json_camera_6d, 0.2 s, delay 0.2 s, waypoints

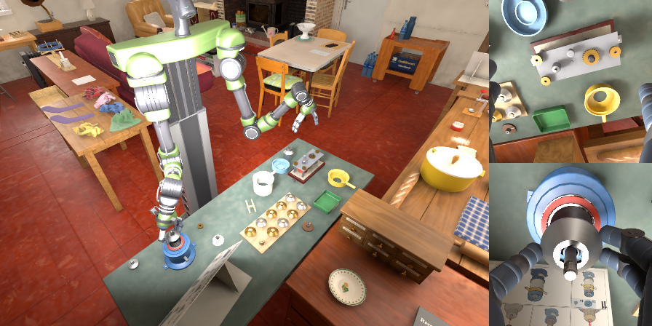R -308 306 1088, 2 75 66, 43 -60 67, 51, tips 0 -35 145, 12 34 147, -12 34 146. L 349 -211 1449, 3 75 66, 91 -29 29, 126, tips 0 75 145, 12 -74 147, -12 -74 147. Base. Camera 1875, -3 -75 -66
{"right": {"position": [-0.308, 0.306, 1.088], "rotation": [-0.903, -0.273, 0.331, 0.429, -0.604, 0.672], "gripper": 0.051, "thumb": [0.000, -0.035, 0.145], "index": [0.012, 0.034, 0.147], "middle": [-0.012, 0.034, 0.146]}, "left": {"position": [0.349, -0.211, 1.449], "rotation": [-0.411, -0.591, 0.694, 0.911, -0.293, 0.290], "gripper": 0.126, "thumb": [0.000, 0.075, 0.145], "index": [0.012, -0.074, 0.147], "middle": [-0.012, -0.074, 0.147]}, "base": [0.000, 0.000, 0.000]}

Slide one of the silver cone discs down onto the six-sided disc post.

{"right": {"position": [-0.308, 0.310, 1.090], "rotation": [-0.906, -0.277, 0.319, 0.423, -0.603, 0.676], "gripper": 0.036, "thumb": [0.000, -0.030, 0.145], "index": [0.012, 0.030, 0.145], "middle": [-0.012, 0.031, 0.145]}, "left": {"position": [0.350, -0.211, 1.449], "rotation": [-0.411, -0.591, 0.694, 0.911, -0.293, 0.290], "gripper": 0.126, "thumb": [0.000, 0.075, 0.145], "index": [0.012, -0.074, 0.147], "middle": [-0.012, -0.074, 0.147]}, "base": [0.000, 0.000, 0.000]}
